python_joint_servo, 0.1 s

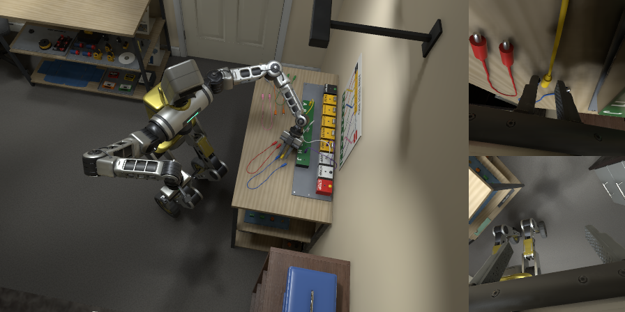R joints -7 126 31 107 -49 97 -148, 338 -318 335, 0 0 -100, 0 -100 0, 110. L joints 90 60 -118 80 -38 56 87, 470 277 20, 4 -64 -77, 100 6 0, 26. Torso joints 324. Base. Camera 836 -627 1634, -30 39 -87, 77 64 3
right.servo_j([-0.127, 2.198, 0.540, 1.873, -0.862, 1.688, -2.580])
right.gripper.move(0.110)
left.servo_j([1.577, 1.051, -2.059, 1.394, -0.671, 0.977, 1.524])
left.gripper.move(0.026)
torso.move(0.324)
base.move(0.000, 0.000, 0.000)

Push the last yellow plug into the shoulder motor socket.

right.servo_j([-0.131, 2.202, 0.541, 1.869, -0.860, 1.688, -2.582])
left.servo_j([1.568, 1.045, -2.065, 1.399, -0.678, 0.958, 1.525])
left.gripper.move(0.000)
